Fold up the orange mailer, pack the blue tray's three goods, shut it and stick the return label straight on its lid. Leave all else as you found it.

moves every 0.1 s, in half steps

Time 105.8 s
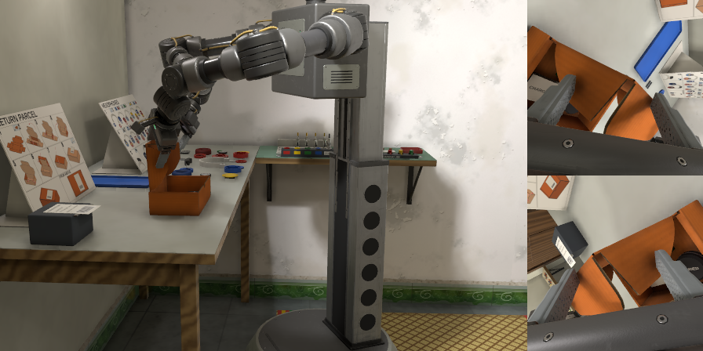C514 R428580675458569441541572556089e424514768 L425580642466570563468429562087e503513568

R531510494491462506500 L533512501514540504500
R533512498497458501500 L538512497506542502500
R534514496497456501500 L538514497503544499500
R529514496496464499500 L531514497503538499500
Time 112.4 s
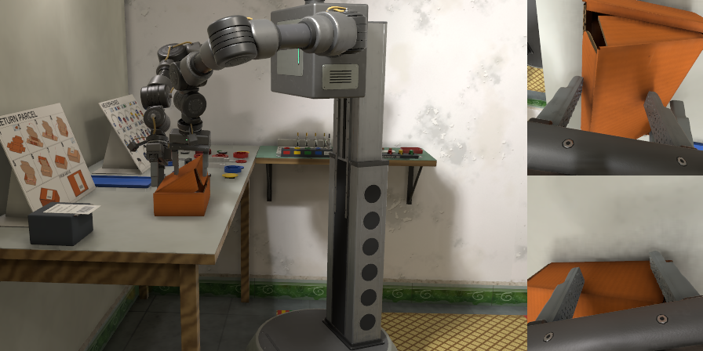C514 R420613669505591459501541591076e426518749 L449597648493597523400492502067e485505584

L499510494503496528485
L492508497503500521500
R500502500 L488506499501500517496
L490506501500500514500
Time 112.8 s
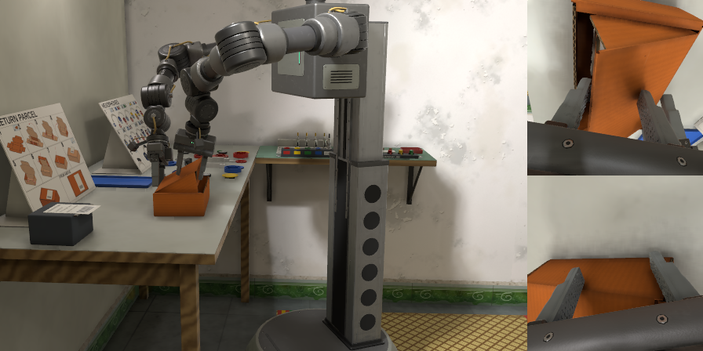C514 R421613669506591459500541591076e426518749 L447598648478595524403477502054e490508579

L496508499501500513500
L501514498503500514500
L506516499502500516500
L507520497502500518500
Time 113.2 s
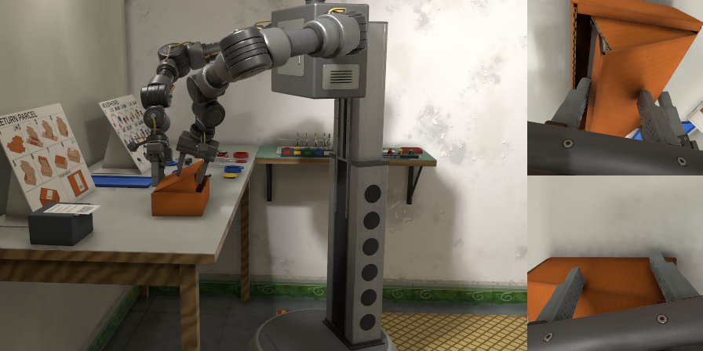C514 R421613668505591459500541591076e426518749 L447600648469592525405467501055e493512576

L507520497500502514505
L508516498493500486500e461488541
L513508499483496453512e417454584
L513506499484496441500e417456591
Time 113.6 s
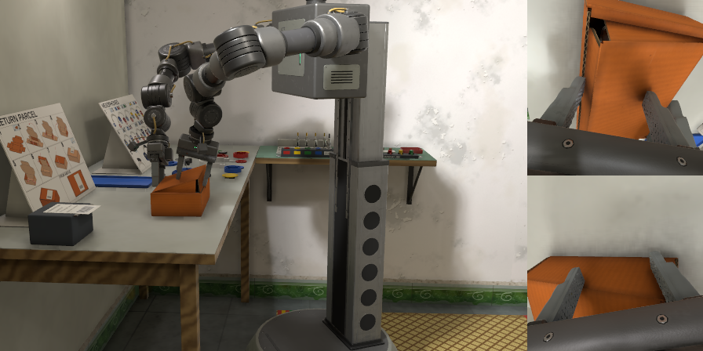C514 R421613668505591459500541591076e426518749 L449602648482596519402481502067e489511580

L514510500491498446500e437478580
L516518498497500447500
L512520496500500450500
L508514496501500467500
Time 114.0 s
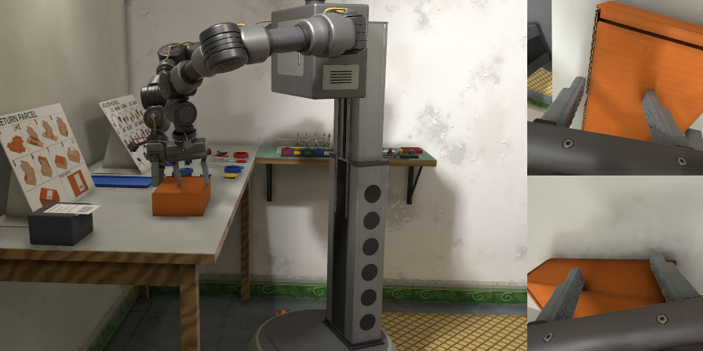C514 R421613668506591459501541591076e426518749 L451605648515597517401515502067e479508593

L506508499500498486503
hold
L506508499499500497500
hold
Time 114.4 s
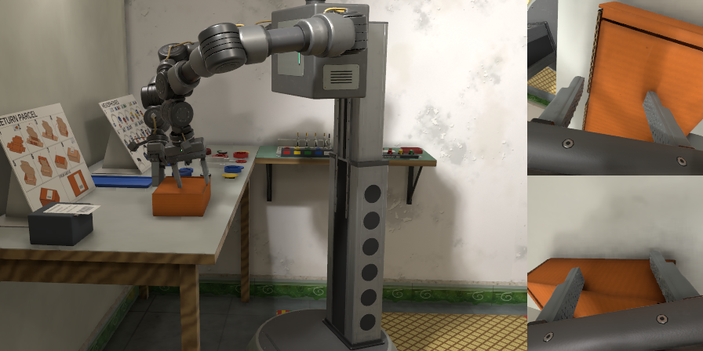C514 R421613668505591459500541591076e426518749 L451605648518597517402518501069e478509595

hold
hold
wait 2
R498502499
hold
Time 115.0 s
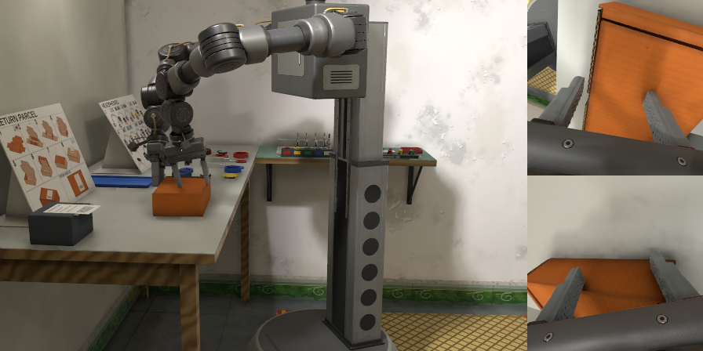C514 R421613668506591459501541591076e426518749 L451605648518597517402518501069e478509595

hold
hold
R489466502 L497464479
R478428507502500501460 L488426453502500501500
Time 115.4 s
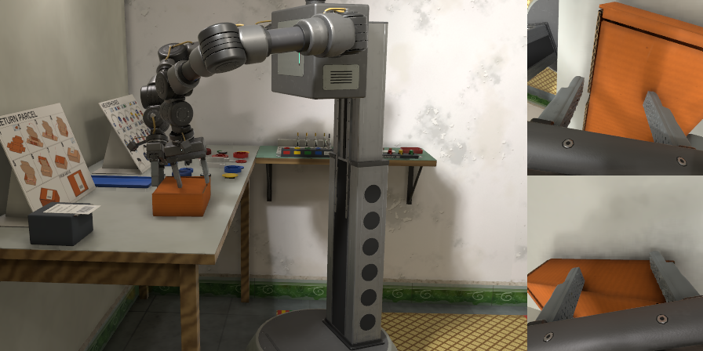C514 R420611669506591459501541591076e425517749 L451603647518597517402518501070e478507595

R486404517506500502500 L470424420502502523500
R509410530513500502500 L461456397504504544460
R532432550521500504500e493430522 L454478382505506557500e581484400
R548458566528500504500e496438514 L450488377507506562500e593498401
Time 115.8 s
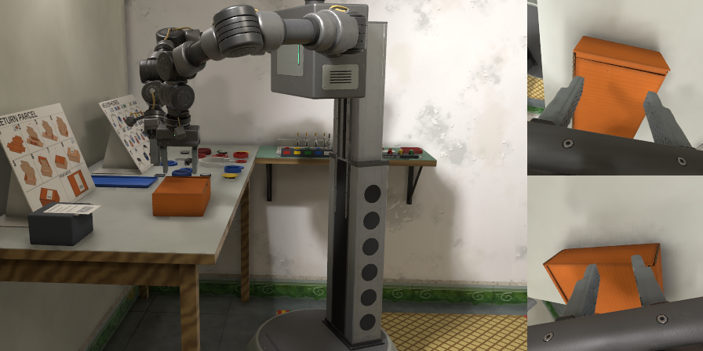C514 R418595674504593464500536593038e423502753 L444592631499598519400498503070e491499576

R556486578533500505500 L446492380505504564500
R555502580533500505500 L443492380505504564500
R538506552522500503500 L442492382505504564500
R517504521 L440496381507504565500
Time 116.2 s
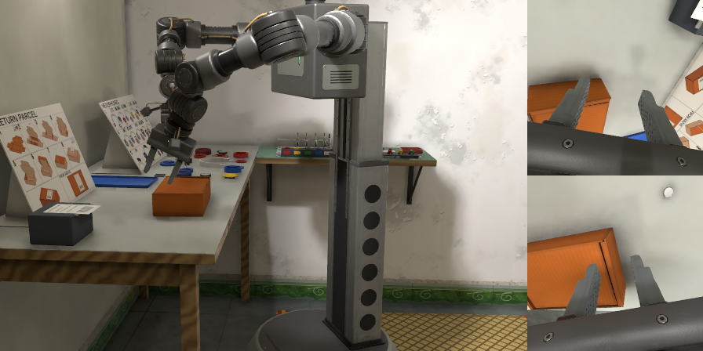C514 R429592689500599485500515599036e423495752 L431589604455586524412452506050e514504559

L431506387507504565500
L419516398505504564500e527572499
L404532424503504557500e477584528
L400542452502504547500e445590550
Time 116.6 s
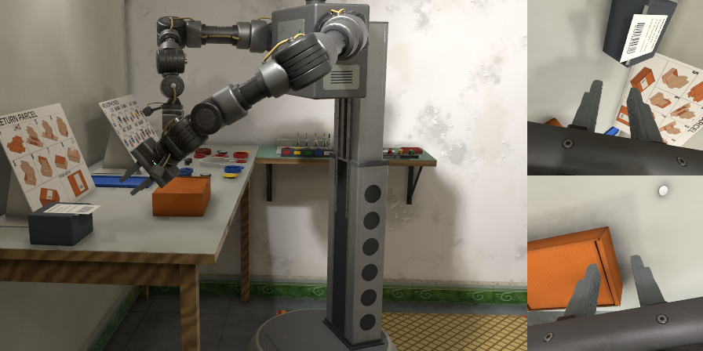C514 R429592690500599486500514599036e423495752 L415592584425559528440421506030e523518557

L431534480503502528500e448566545
L472516496501500513500
R506500499
hold
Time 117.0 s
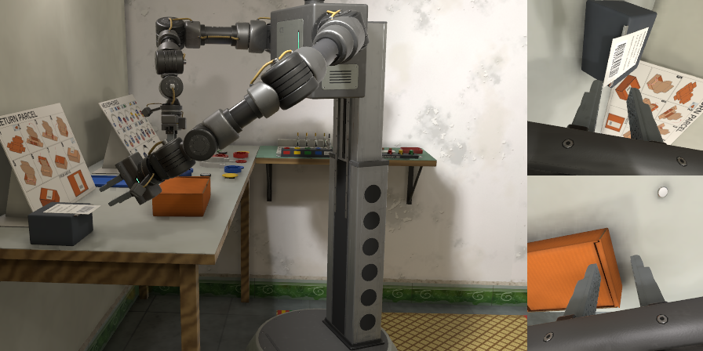C514 R429592690501599486500514599036e423495752 L406596581418549529450414506030e518526561

hold
L500504500
L496508499
L478522497502502501500
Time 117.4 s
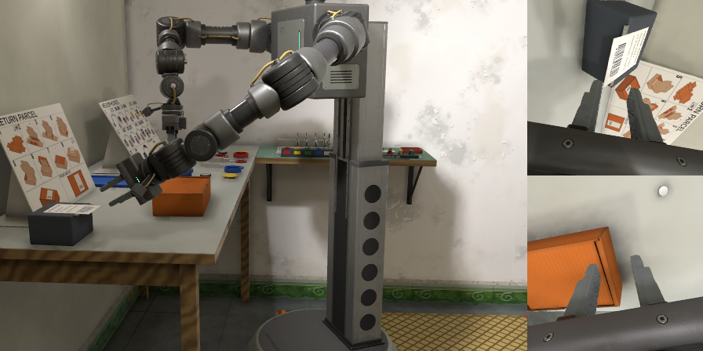C514 R429592690501599486500514599036e423495752 L406596581418549529450414506030e518527562

L462536496
L455538499
L458530501
L473516501
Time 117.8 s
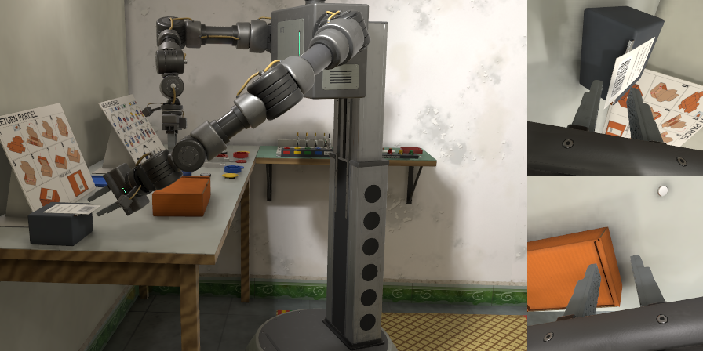C514 R429592690501599486500514599036e423495752 L397603581418549531451413506030e508534570

L490508501500500500490
L499500497
L501496498500500500479
L500494500
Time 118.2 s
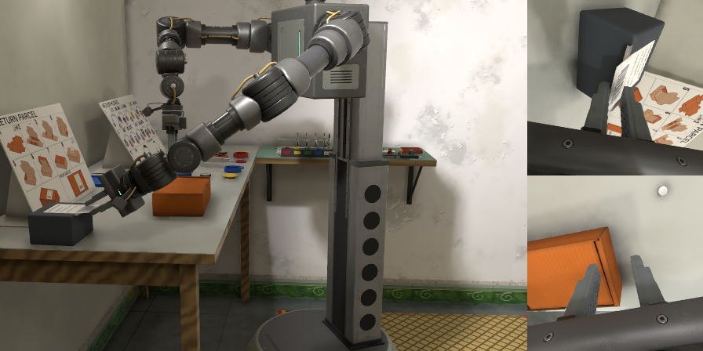C514 R429592690501599486500514599036e423495752 L395603581418549531451413506008e506534572

L500496500500500500492
L500494500
L504504498
R502502497
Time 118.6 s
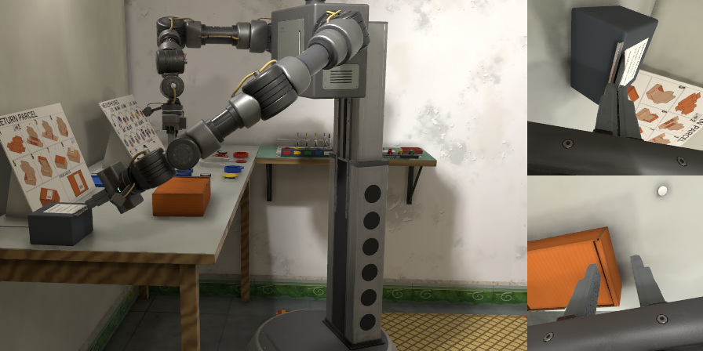C514 R429592690501599486500514599036e423495752 L395601581418548531451413506000e507533572

hold
hold
hold
L514502497
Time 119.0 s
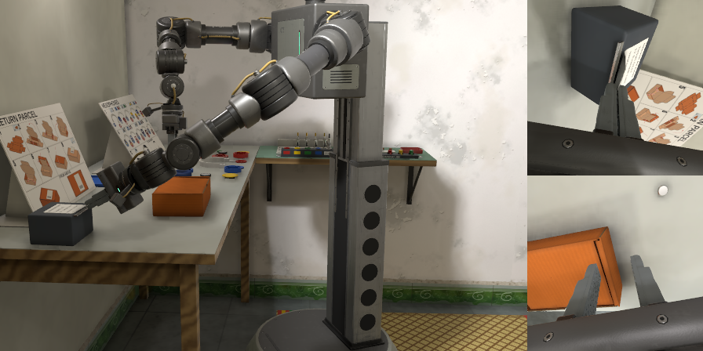C514 R429592690501599486500514599036e423495752 L395601581418548531451413506000e506533572

L524496497
L535480495
L537458496
L537432496
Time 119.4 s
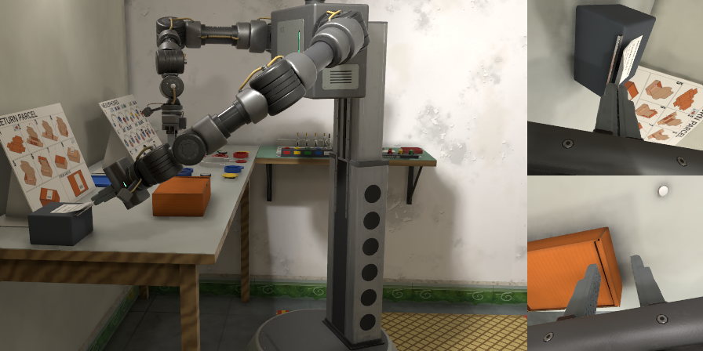C514 R429592690501599486500514599036e423495752 L400597581418549530451413506000e512529566

L535420502
L538426526e531440465
L545446552
L549472574
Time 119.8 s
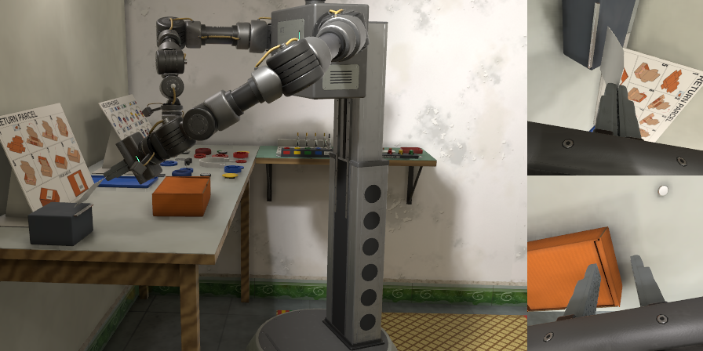C514 R429592690501599486500514599036e423495752 L406584584418549530450413506000e521518557

L550492584500498500500
L548504587
L546506589502496501500
L546508589502496501500
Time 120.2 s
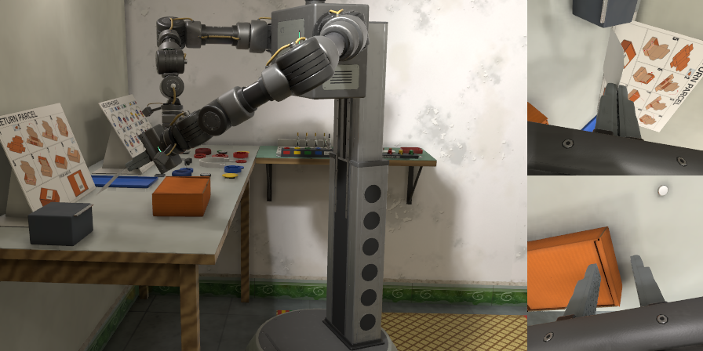C514 R429592690501599486500514599036e423495752 L417582603418549529450413505000e526519556

L548508590500496500500e482518512
L548508590500496500500e476518515
L548506587
L546506589502498501500
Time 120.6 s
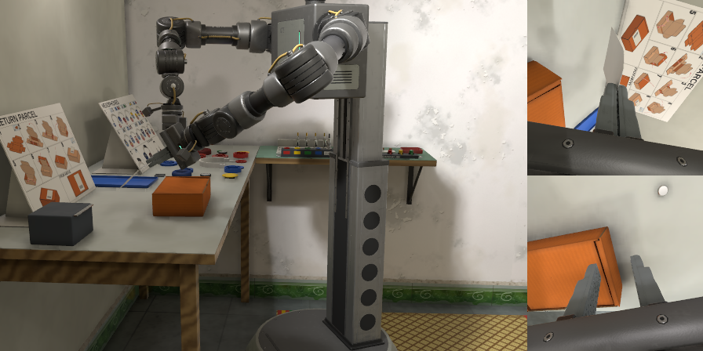C514 R429592690501599486500514599036e423495752 L426583621417549526450413504000e524523557

L546508589502496501500
L546508589500496500500
L546508589500496500500e459550540
L546506589500496500500e459558547
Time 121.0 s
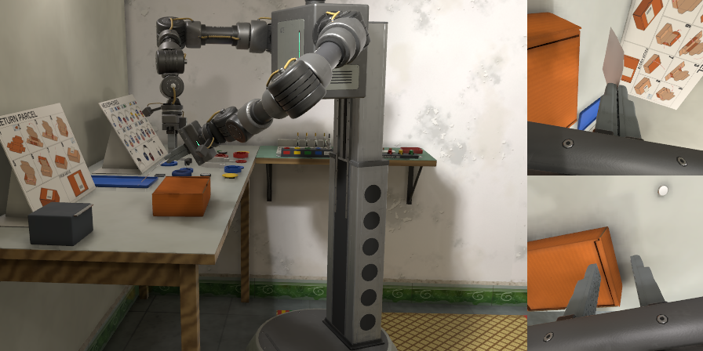C514 R429592690501599486500514599036e423495752 L435584639416549524450413502000e521532562

L548508590500496500500e465572556
L548508590502496501500e472592570
L545508583
L532506553
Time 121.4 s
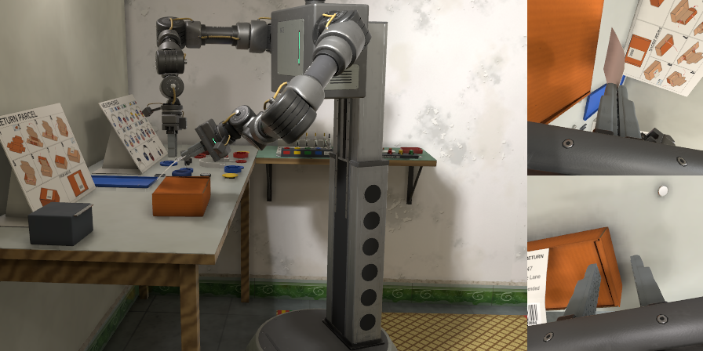C514 R429592690501599486500514599036e423495752 L444585657416549522450414500000e517549574

L514502519499498502500
L504502501
hold
hold
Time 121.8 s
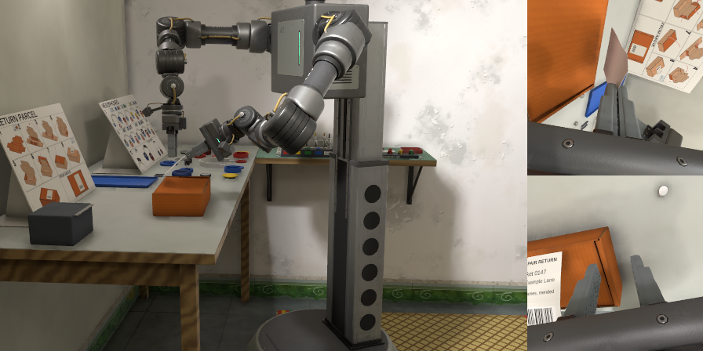C514 R429592690501599486500514599036e423495752 L445586660415549521450413500000e518554577

R506502470503500502500 L509512501
R507504442506500502500 L513520502
R508506423509500501500 L513524499
R506506422510502499500 L511524495
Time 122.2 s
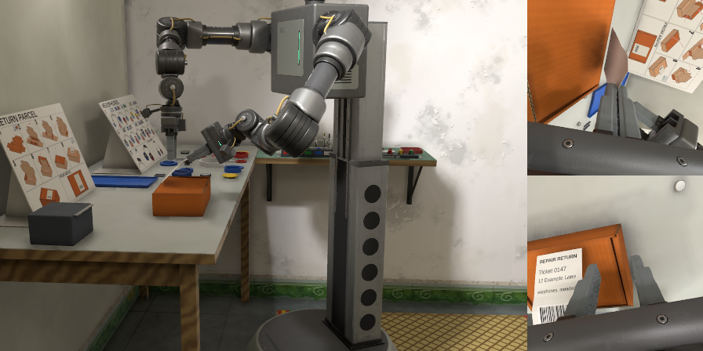C514 R430593681500599489499511599036e425496740 L446588660415549521450413500000e520557578

R505504424509502501500 L514532497
R505506428507500500500 L521542502
R505514431507500500500 L523548501e509524518
R506524437509500501500 L522548500e505520518
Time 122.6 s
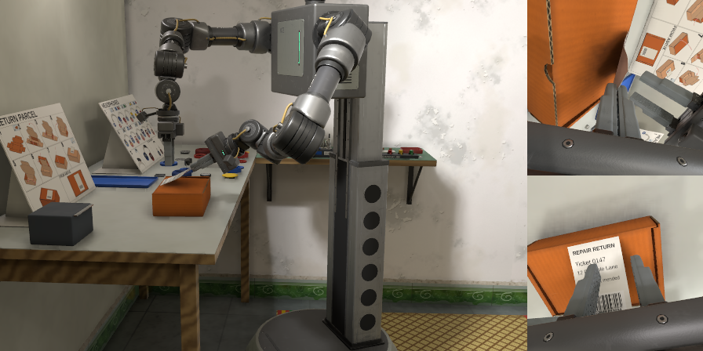C514 R430594666501600495500505600036e432498722 L449596660415549521450413500000e524561580

R506544456508500503500 L518546498e503516517
R505560474506500502500 L514542497
R500558493 L508528498
R501544498
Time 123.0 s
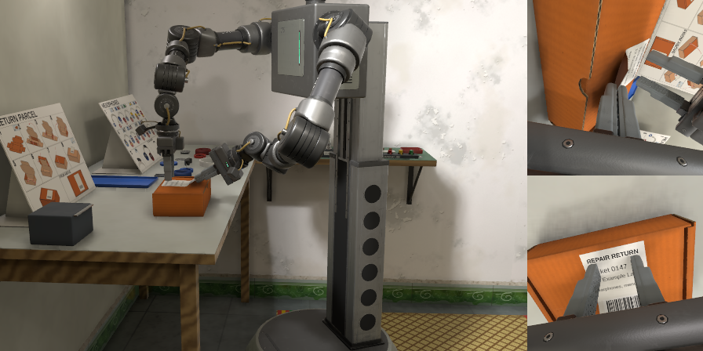C514 R431604660500600500500500600036e438505712 L451603660415548521450413500000e527563581

R502526501
L504504501500500500512
L503502499
L502500501
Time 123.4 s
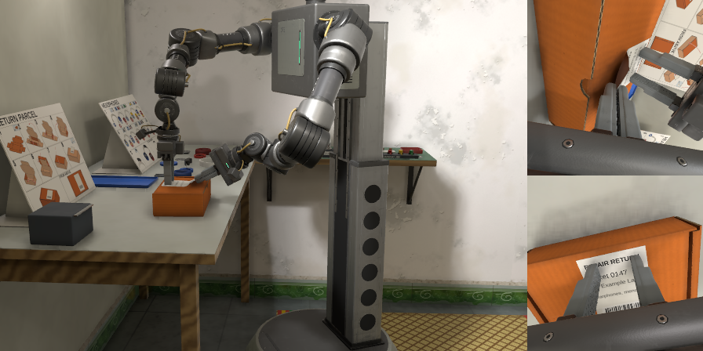C514 R431606660499600500500500600036e439507712 L451604660415548521451413500001e527564581

L502498501
R503508499 L507498500
R506498499 L529486493501500498500
R516490498 L551474481
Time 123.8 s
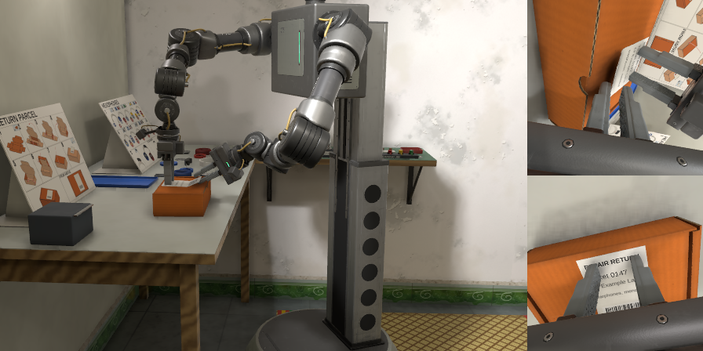C514 R431606660500600500500500600036e439507712 L453602660415548521450413500012e528564581

R537490498e491488511 L543470450
R552498498e496494507 L523474422500500500540e515438435
R539512500 L509478405500500500540e511412423
R517520497 L504482401500500500540e517408427
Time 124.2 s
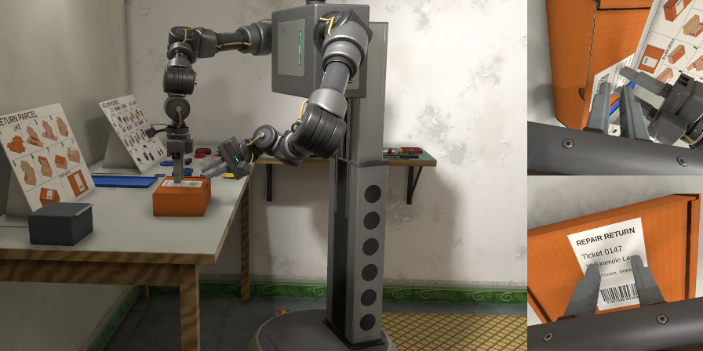C514 R438605660500600500500500600036e439506712 L458596646415549521450413500012e535554569

R503518499 L505482400500500500540e526408433
R503508499 L504482401500500500534
R506500499 L505482400
R514490500 L503484406
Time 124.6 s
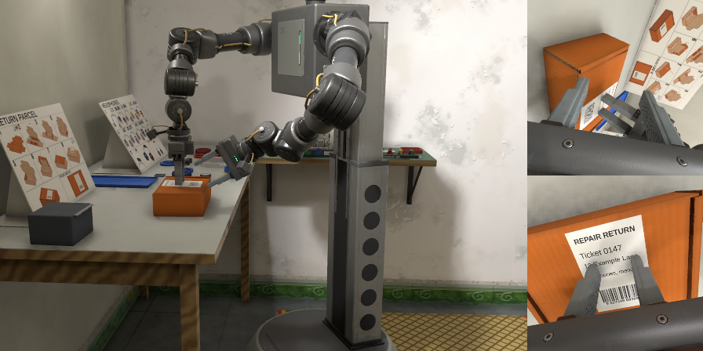C514 R439606660500600500500500600036e439506711 L459592626415549521450413500060e544536556

R534490499 L504490440
R550498500
R542512499 L504500498
R518520498 L503502499
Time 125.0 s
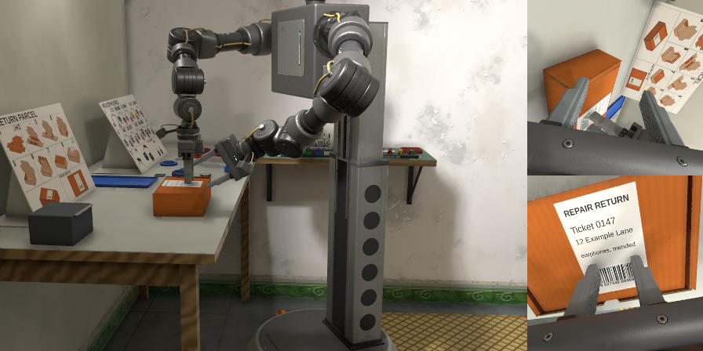C514 R446606660500600500500500600036e439507711 L459591619415549521450413500060e549530553

R502518497
R501508498
R503500499
R510490499
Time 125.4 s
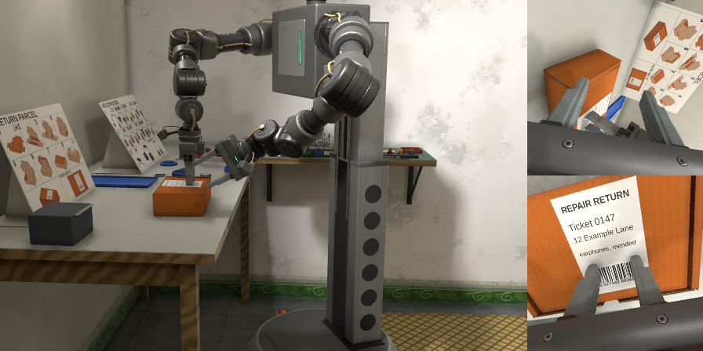C514 R447607660500600500500500600036e439507711 L459591619415549521450413500060e548530553

R530490498
R549500499
R542514499
R520520499
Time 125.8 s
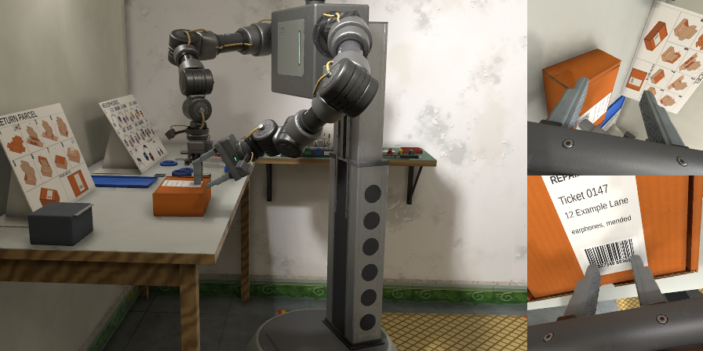C514 R453606660500600500500500600036e440508710 L459591619415549521450413500060e548530553

hold
R502510497
hold
hold
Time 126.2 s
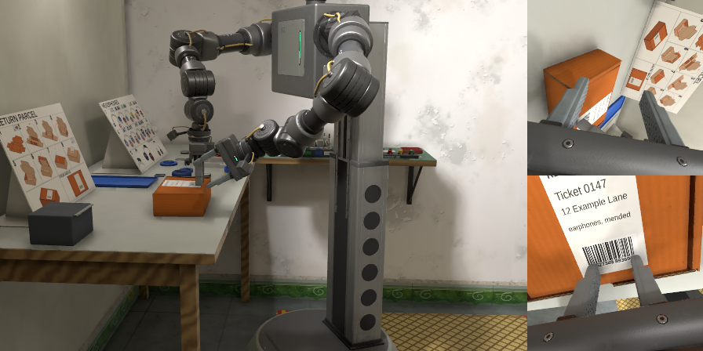C514 R454607660499600500500500600036e440508710 L459591619415549521450413500060e549530553

R502510497501500498500
hold
L498504496
L498504496
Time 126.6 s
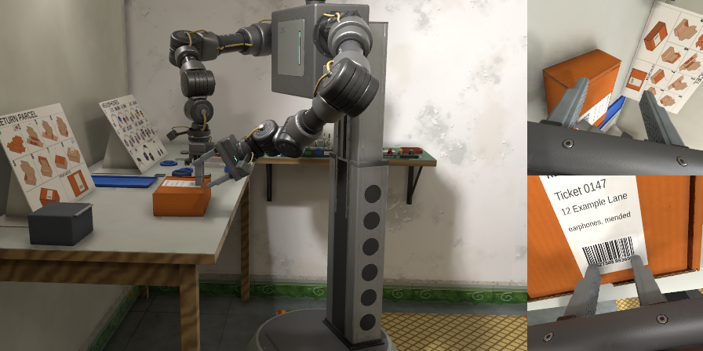C514 R454607660500600500500500600036e441508709 L459591619415549521450413500060e549530553

hold
hold
R501464503496500502500
R500422514492500504534
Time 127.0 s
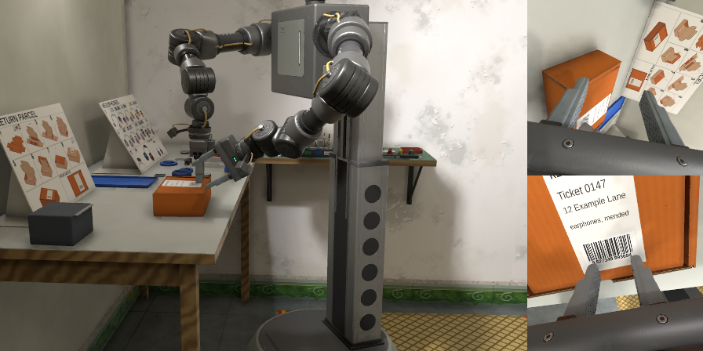C514 R453602661498600498500502600036e440507710 L458591619415549521450413500060e548530553

R494412549491500506500e450428578
R490438587491500506500e443446604 Le486502503
R485464613489502505500e442464622
R485480620489500505500e447482633 L499502502
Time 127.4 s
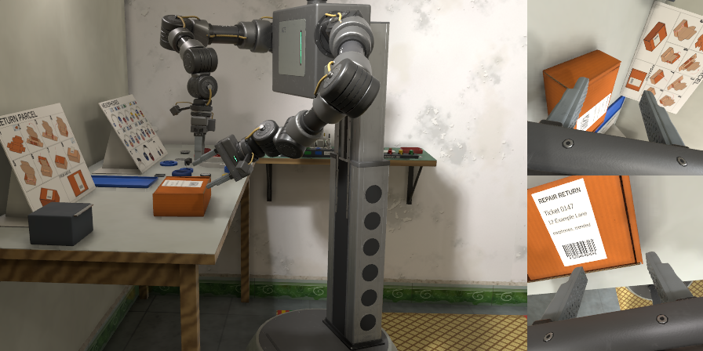C514 R451590678494599491500509600070e430495727 L459591618415549521450413500060e548530553

R484486621492500504500e457488632
R485490613492500504500e469492626
R492492574
hold
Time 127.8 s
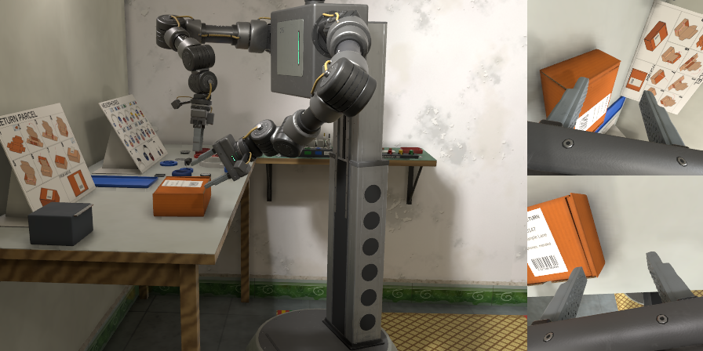C514 R448588698492599486500514599070e424493748 L458591620415549521450414501060e548530553

R507498497502500501500
hold
hold
hold
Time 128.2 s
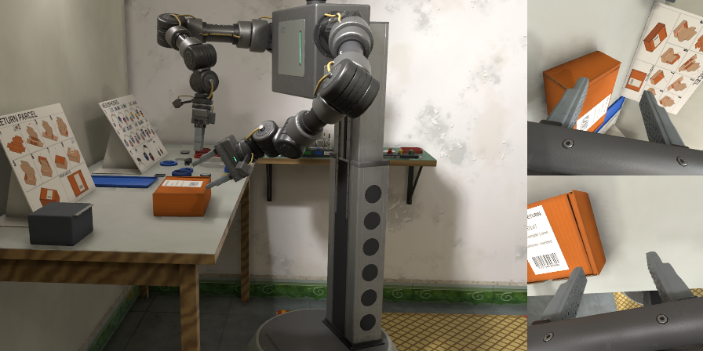C514 R449588696491599487500513599070e424493748 L459591618415549521450413500060e548530553

hold
hold
hold
hold
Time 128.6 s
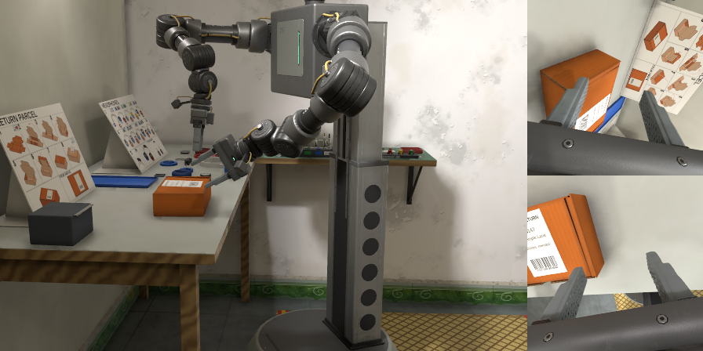C514 R448588697492599486500514599070e424493749 L458591619415549521450413500060e548530553

hold
hold
hold
R502502501
